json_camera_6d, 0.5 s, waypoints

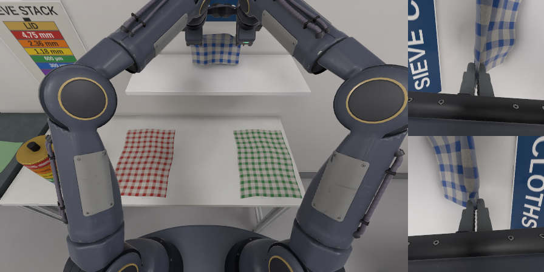R 117 -331 608, 0 -13 99, 0 -99 -13, 3. L -28 -331 608, 0 -13 99, 0 99 13, 4. Base. Head 0 52. Camera 748, 0 -61 -79
{"right": {"position": [0.117, -0.331, 0.608], "rotation": [-1.000, -0.002, -0.003, 0.002, -0.992, -0.127], "gripper": 0.003}, "left": {"position": [-0.028, -0.331, 0.608], "rotation": [1.000, 0.002, 0.004, -0.003, 0.991, 0.130], "gripper": 0.004}, "base": [0.000, 0.000, 0.000], "head": [0.001, 0.909]}

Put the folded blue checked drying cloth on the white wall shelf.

{"right": {"position": [0.117, -0.266, 0.613], "rotation": [-1.000, -0.004, -0.002, 0.004, -0.997, -0.074], "gripper": 0.000}, "left": {"position": [-0.028, -0.265, 0.612], "rotation": [1.000, -0.001, -0.002, 0.001, 0.998, 0.070], "gripper": 0.001}, "base": [0.000, 0.000, 0.000], "head": [0.000, 0.909]}
